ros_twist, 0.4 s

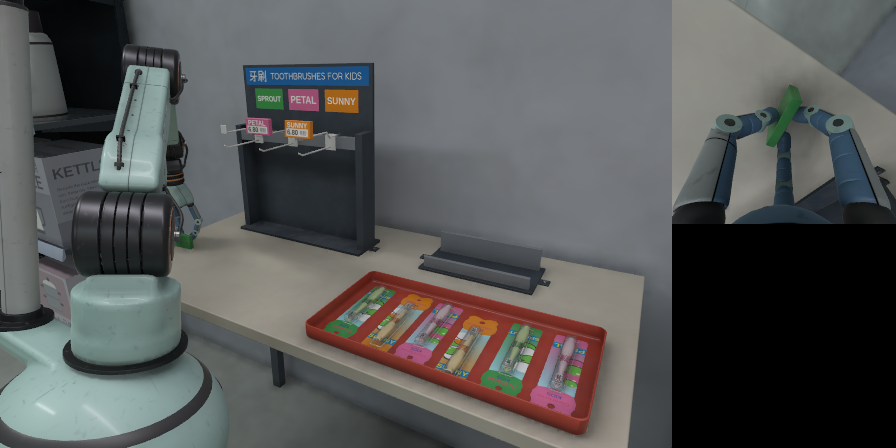R 380 448 33, 1 -1 -100, 100 0 1, 24, tips 0 -16 147, 15 9 147, -22 13 146. Base. Camera -379 -583 493, 78 53 -34, 55 -83 -3

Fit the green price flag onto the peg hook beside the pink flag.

twist: {linear: {x: 0.000, y: 0.000, z: 0.000}, angular: {x: 0.00, y: 0.00, z: 0.00}}
gripper: {position: 0.010}
thumb: {thumb_x: 0.000, thumb_y: 0.013, thumb_z: -0.008}
index: {index_x: -0.017, index_y: -0.010, index_z: -0.011}
middle: {middle_x: 0.020, middle_y: -0.012, middle_z: -0.007}
cmd_vel: {linear: {x: 0.000, y: 0.000}, angular: {z: 0.000}}
